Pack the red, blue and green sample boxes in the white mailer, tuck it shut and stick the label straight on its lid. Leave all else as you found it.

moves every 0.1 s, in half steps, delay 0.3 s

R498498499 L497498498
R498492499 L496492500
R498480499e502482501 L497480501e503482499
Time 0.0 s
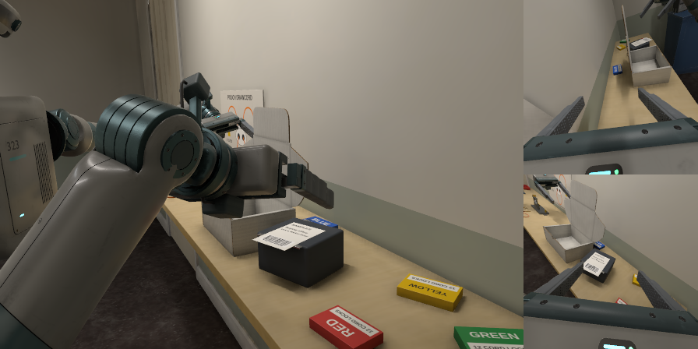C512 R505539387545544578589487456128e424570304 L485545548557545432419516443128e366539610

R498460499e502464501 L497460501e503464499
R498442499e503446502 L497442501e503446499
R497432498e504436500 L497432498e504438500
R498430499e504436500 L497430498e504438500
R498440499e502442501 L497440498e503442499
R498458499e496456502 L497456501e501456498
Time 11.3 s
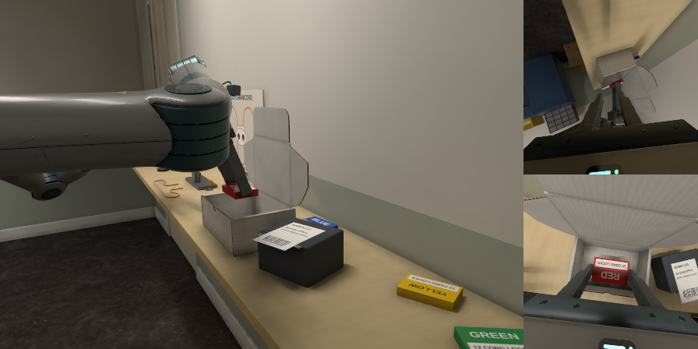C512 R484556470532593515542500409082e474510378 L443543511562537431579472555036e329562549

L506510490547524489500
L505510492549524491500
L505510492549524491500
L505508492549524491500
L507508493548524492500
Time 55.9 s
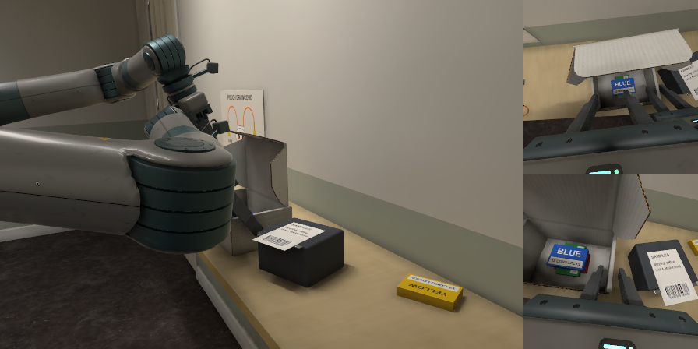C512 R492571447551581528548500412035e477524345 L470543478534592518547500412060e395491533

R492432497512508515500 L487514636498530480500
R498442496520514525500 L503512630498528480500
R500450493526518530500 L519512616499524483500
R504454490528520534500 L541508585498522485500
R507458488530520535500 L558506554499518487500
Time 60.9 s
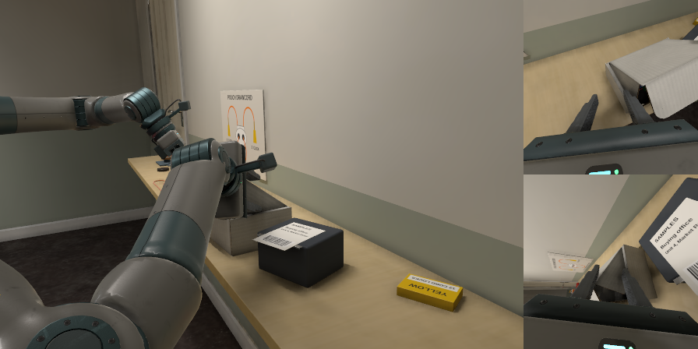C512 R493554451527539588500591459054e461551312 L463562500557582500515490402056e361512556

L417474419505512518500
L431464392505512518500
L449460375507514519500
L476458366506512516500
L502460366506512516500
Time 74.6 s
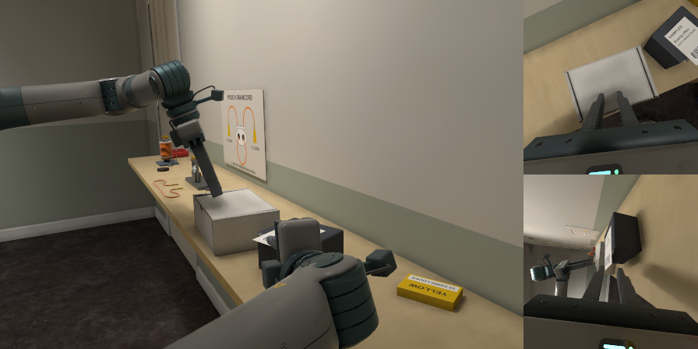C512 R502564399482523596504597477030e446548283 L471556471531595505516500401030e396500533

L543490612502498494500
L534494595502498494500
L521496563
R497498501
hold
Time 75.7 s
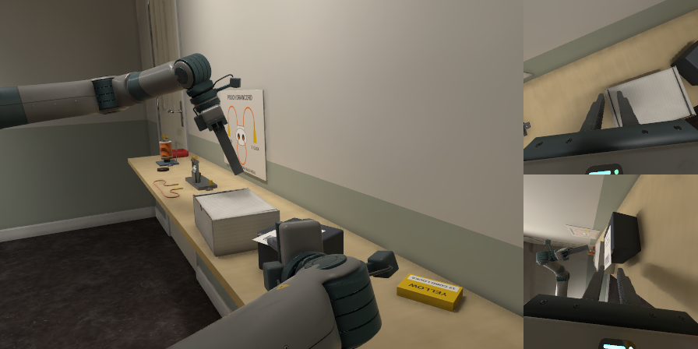C512 R502565399482523596505597477030e446548284 L482551498535593507517500401030e388499540

hold
R491494525503500502500
R487492546506500502500
R485496561
R486500560 L496498502
R490502541
R492500523
hold
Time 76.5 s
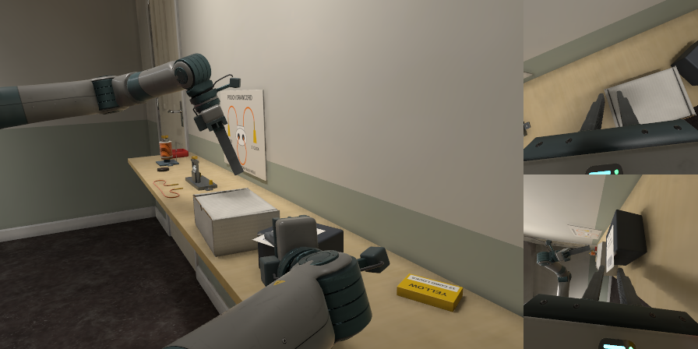C512 R500564406482521596504598479030e447550286 L482551498535593507517501401030e388499540

hold
hold
R497498501500500500470
hold
hold
hold
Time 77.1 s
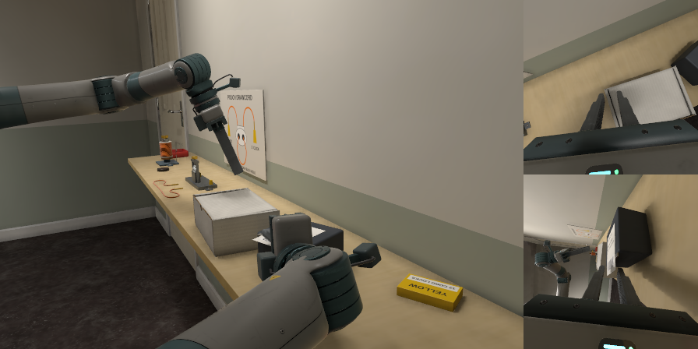C512 R500565409482521596504598480030e448552289 L482551498535593507517501401030e388499541

R498488499
R499468494
R498440496497502498500
R492414505499508497500
R483408527502514501500
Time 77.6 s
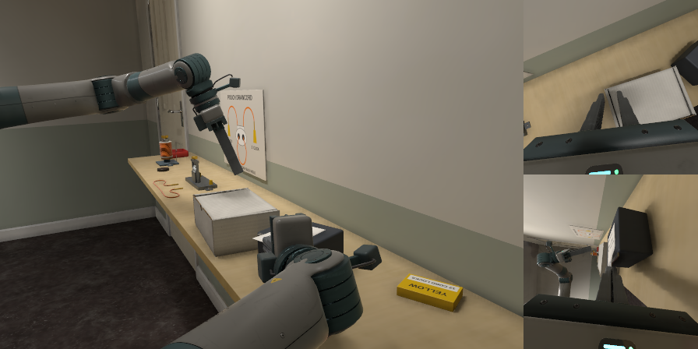C512 R500564409481519596503598481001e448552289 L482551498535593507517501401030e388499541

R466418557504518500500
R453438586505522503500
R438458610508524503500
R432470618510524504500
R431480617510524504500
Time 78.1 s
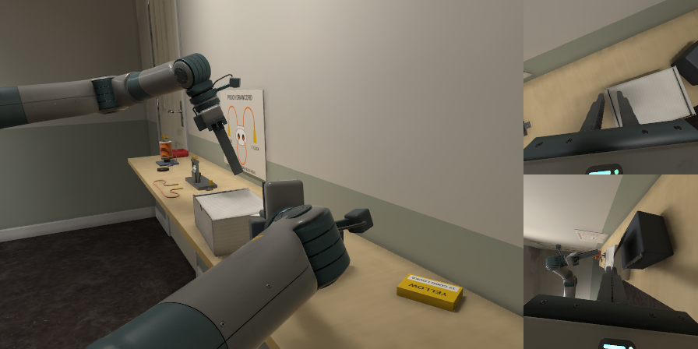C512 R498551412487519597502598481000e448546285 L482551498535593507517501401030e388499541

R435484610510522504500
R446490589508518503500
R456492567508512503500
R463494547e528478527
R469496537503506502500e512518529
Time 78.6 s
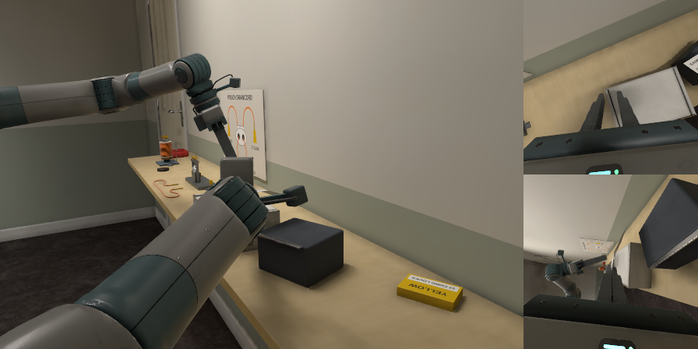C512 R487546433502515599497599485000e452543289 L482551498535593507517501401030e388499541

R473496535502506501500e500554533
R479498534502508501500e493574538
R480498535503508502500e489580540
R480498535504508500500e487580546
R466502557504512500500e475620577
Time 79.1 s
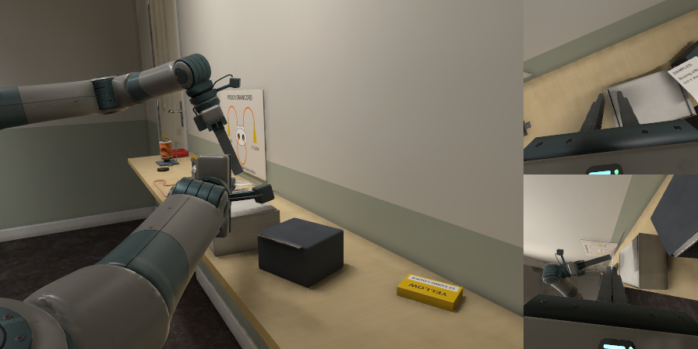C512 R480545443508512599494599489000e457540294 L482551498535593507517501401030e388500541

R452506583506518502500e459662621
R442510603507524504500e436694661
R445510605508526505500
R459508580508522505500
R474504548
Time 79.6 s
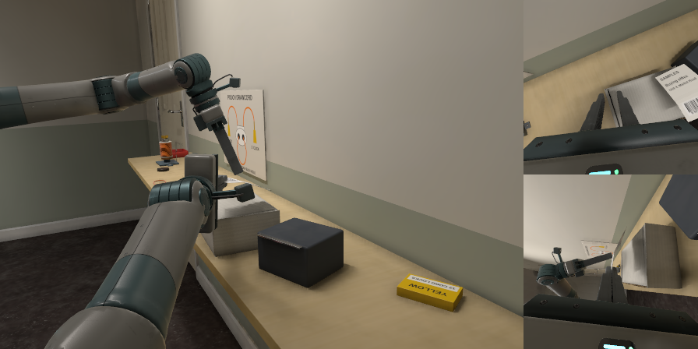C512 R475546453513510599493599491000e454559305 L482551498535593507517501401030e388499541

hold
hold
R496498502500502500500
hold
R497498501
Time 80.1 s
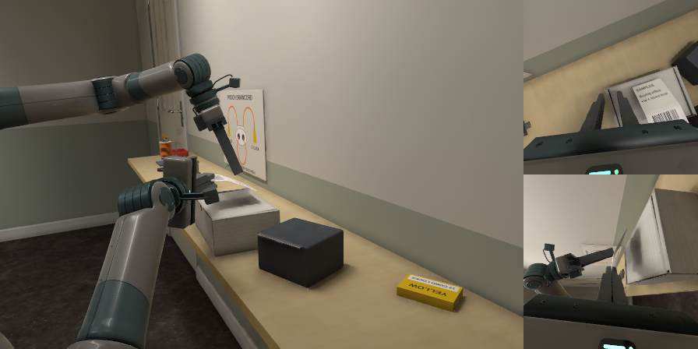C512 R468547467524506597490599496000e443584328 L482551498535593506517500401030e388499541

L499498497
R498510499 L505498477500502500500
R498526499501500498500 L515500450500506500500
R498540499e465530499 L522500424498508499500
R498548499501502498500 L526500410498510499500
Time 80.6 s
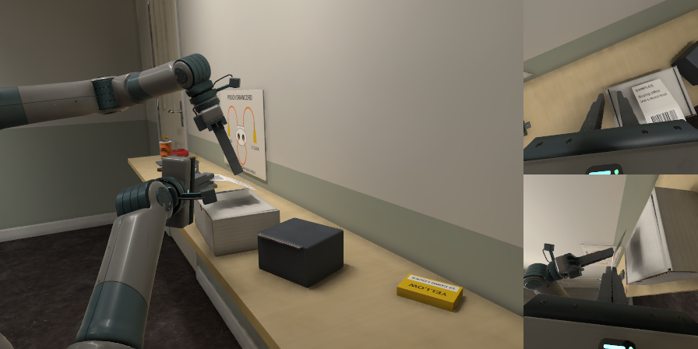C512 R467547467525506597490599496000e442585329 L482551498535593507517500401030e388500541

R498550499e453538503 L527506408498512499500e553500450
R497550501e453536503 L526516415500512500500e550504451
R498540499e463528503 L522536428e543514458
R498526499e476518504 L518554442
Re491508504 L511560460
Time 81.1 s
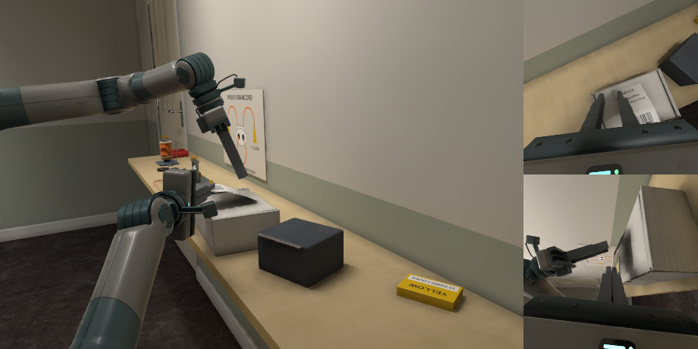C512 R467554467526506596490599497000e436590329 L486552485536593504512500401030e395500534

L505550477
R497496501 L500534488
R497490501500500500514
hold
hold
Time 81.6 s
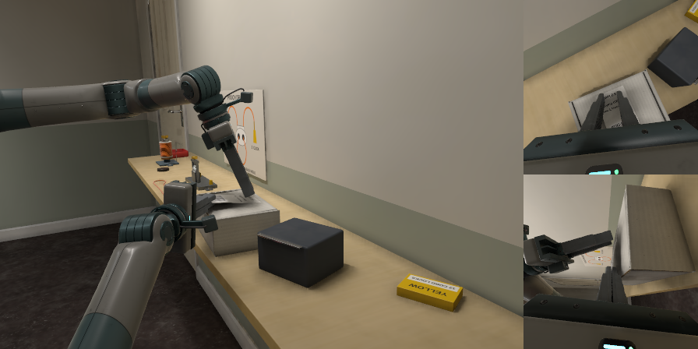C512 R468560467526506596490599497000e431593329 L490560475535593503509500400030e401503528

R484500495
R464500486
R444496465 L496496500
R437492439500500500540e445524460 L489486498
R446480414500500500540e449514435 L470484491
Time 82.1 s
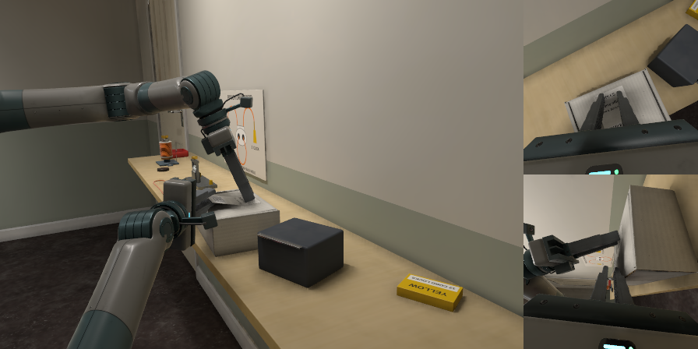C512 R468558467526506596491600497013e432593329 L489562474536593503509500400030e401504528

R458474398500500500535e465494414 L445484482
R473488397496500502500e479480402 L445502482
R483486411 L461518487
R490486437 L481522493
hold
